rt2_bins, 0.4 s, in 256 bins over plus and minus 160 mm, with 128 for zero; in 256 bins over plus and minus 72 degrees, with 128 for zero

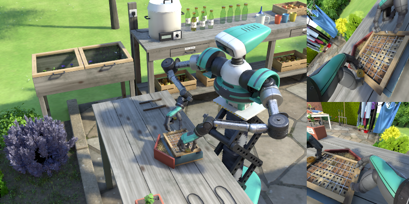R 424 -91 97, 21 46 -86, 95 -30 8, 52, tips 16 13 124, 24 80 125, 6 80 125, -10 40 66, -21 39 60. L 485 102 100, 1 -1 -100, -70 71 -1, 34, tips 15 -22 124, 24 -71 125, 6 -71 125, -10 -41 64, -21 -39 59. Base. Camera 1414 1174 1263, -48 -71 -52, -82 57 -4

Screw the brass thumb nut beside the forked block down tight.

0 128 128 128 128 128 128 112 128 128 128 128 128 128 128 128 128 128 128 128 128 128 128 128 128 129 129 129 160 169 127 128 128 127 128 128 128 126 128 128 128 128 128 128 128 128 128 128
